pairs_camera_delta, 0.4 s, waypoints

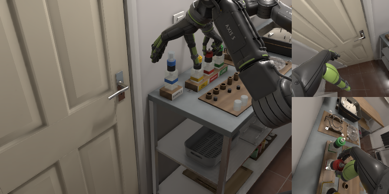R 328 -230 1571, -14 87 46, 90 -8 42, 34, tips 14 23 124, 25 73 125, 6 72 125, -10 42 56, -22 42 51. L 90 -110 878, 5 84 54, 90 20 -38, 96, tips 15 12 123, 21 -106 124, 4 -106 125, -13 -107 122, -28 -104 102. Base. Camera 831, -4 -84 -54

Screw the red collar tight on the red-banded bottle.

R: position x=-1 y=+0 z=+0 rotation rx=+0.9 ry=+23.0 rz=+15.2 grip=-15 thumb thumb_x=+7 thumb_y=+32 thumb_z=-11 index index_x=-3 index_y=-17 index_z=-4 middle middle_x=+0 middle_y=-16 middle_z=-5 ring ring_x=+0 ring_y=+1 ring_z=+0 little little_x=+0 little_y=+0 little_z=+0 | L: position x=+1 y=+0 z=+0 | base forward=+0 left=+0 turn_left=+0.1
